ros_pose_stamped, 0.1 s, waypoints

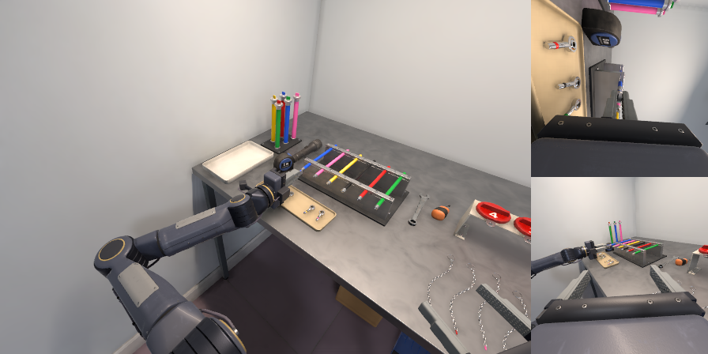R 375 -68 145, 58 81 -7, 81 -58 -3, 110. L 560 374 75, 100 -7 -2, 2 0 100, 9. Camera 37 56 544, 60 50 -62, 64 -77 0
right_pose: {position: {x: 0.3748, y: -0.0683, z: 0.1449}, orientation: {x: -0.655, y: -0.327, z: -0.601, w: 0.321}}
right_gripper: {position: 0.1100}
left_pose: {position: {x: 0.5599, y: 0.3736, z: 0.0750}, orientation: {x: 0.520, y: 0.489, z: 0.478, w: 0.512}}
left_gripper: {position: 0.0087}

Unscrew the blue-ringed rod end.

right_pose: {position: {x: 0.3749, y: -0.0677, z: 0.1453}, orientation: {x: -0.654, y: -0.327, z: -0.601, w: 0.321}}
left_pose: {position: {x: 0.5607, y: 0.3732, z: 0.0741}, orientation: {x: 0.522, y: 0.489, z: 0.480, w: 0.507}}
left_gripper: {position: 0.0237}
